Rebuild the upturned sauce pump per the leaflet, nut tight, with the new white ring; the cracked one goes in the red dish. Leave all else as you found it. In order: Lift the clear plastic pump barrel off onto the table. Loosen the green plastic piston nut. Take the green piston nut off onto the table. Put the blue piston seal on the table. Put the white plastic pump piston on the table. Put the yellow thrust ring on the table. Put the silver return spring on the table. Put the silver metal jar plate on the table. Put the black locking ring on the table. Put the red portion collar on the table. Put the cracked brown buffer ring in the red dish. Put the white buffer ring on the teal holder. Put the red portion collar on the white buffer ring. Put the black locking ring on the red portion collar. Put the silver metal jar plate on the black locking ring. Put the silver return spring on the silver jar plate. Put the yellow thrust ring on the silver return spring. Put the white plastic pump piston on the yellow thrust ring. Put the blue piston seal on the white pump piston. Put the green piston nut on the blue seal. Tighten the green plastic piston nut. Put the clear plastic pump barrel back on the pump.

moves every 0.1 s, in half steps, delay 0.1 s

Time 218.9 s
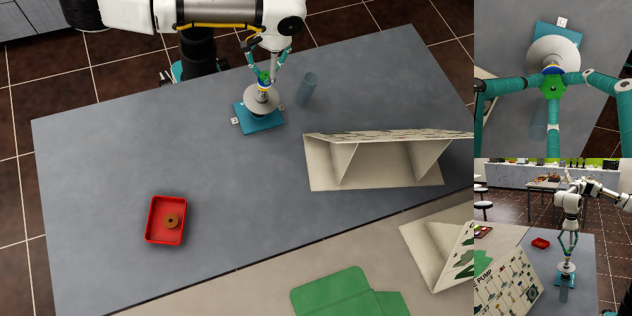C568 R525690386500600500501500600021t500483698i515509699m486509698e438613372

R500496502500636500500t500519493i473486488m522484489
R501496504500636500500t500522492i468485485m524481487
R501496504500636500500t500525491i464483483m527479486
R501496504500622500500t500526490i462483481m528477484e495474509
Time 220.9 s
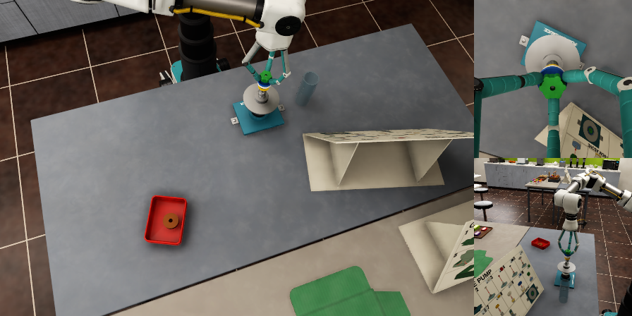C568 R525690386500600500597500524028t500479698i520509699m484510699e438602376

Rt500491501i507506501m488506501
Rt500495501m494503501
R500498502500498500500t500505501i494498501m506496501
R500496502500494500500t500511500i489494500m510494500
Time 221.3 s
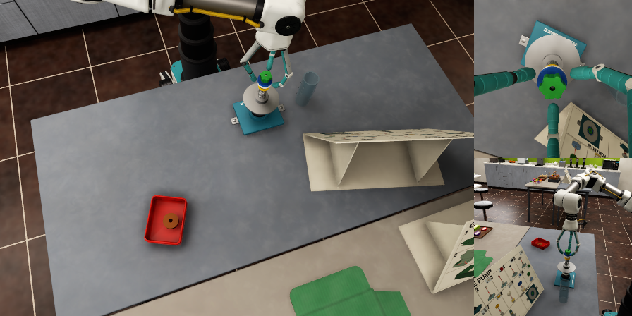C568 R525690386500600500597500524051t500468699i527516700m472517699e438602376

R501496504500492500500t500512500i489494500m510494500
Rt500512500i489494500m511494500
R501498504498496500500t500503499i495497498m505497498
Rt500511495i484490493m514492494
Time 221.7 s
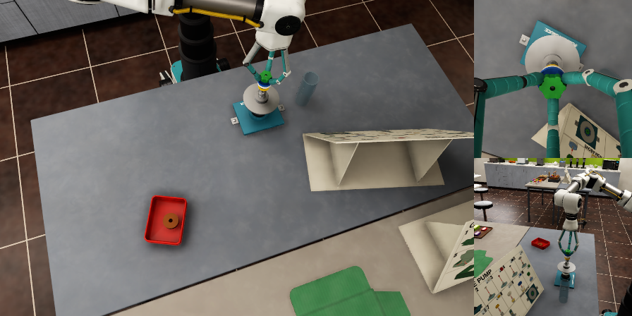C568 R525690386500600500596500528024t500481700i516510701m484509700e438602376

Rt500520492i473484487m525485488
Rt500524490i468481484m530483485
Rt500524491i468481484m530483486
Rt500524491i468480484m530483486
Rt500524491i467479483m531482485
R500496502500504500500t500525490i466478482m532482484
R500496502500510500500m533482484
